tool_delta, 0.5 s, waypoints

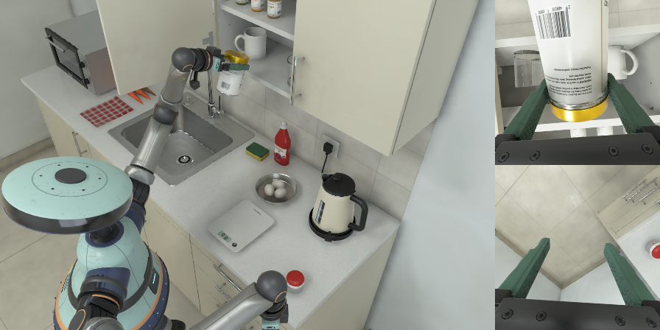R 48 1065 525, 0 100 0, 2 0 100, 80. L -40 732 1291, 64 41 64, -71 0 71, 77. Camera 2262, 0 68 74, 100 1 0

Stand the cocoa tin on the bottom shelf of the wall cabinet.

R500500500 L463484521500456500490
